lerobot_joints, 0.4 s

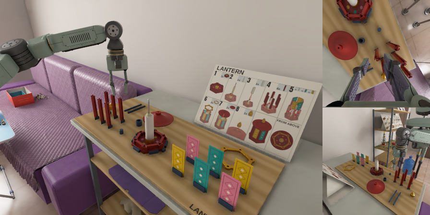R joints -18 111 85 72 71 101 82, 773 -210 183, -1 0 -100, -65 76 0, 40. Torso joints 579. Base. Camera 116 -719 480, 82 38 -43, 42 -91 0
{"j1.pos": -17.5, "j2.pos": 110.7, "j3.pos": 84.6, "j4.pos": 72.0, "j5.pos": 71.3, "j6.pos": 101.2, "j7.pos": 82.3, "grip.pos": 33, "t1.pos": 579.0, "forward.pos": 0.0, "left.pos": 0.0, "turn_left.pos": 0.0}

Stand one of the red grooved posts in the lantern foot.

{"j1.pos": -18.3, "j2.pos": 110.0, "j3.pos": 85.1, "j4.pos": 72.8, "j5.pos": 71.8, "j6.pos": 100.5, "j7.pos": 82.7, "grip.pos": 33, "t1.pos": 579.0, "forward.pos": 0.0, "left.pos": 0.0, "turn_left.pos": 0.0}
